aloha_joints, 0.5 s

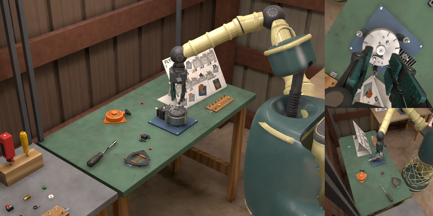R joints 138 30 39 104 -52 -65 -68, 729 -166 166, 0 0 -100, 91 41 0, 33. Torso joints 555. Base. Camera -517 1448 1279, 56 -66 -50, -77 -64 0
[2.404, 0.528, 0.682, 1.811, -0.911, -1.129, -1.190, 0.30, 0.555, 0.000, 0.000, 0.000]

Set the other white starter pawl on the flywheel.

[2.402, 0.527, 0.680, 1.812, -0.912, -1.125, -1.189, 0.30, 0.608, 0.000, 0.000, 0.000]
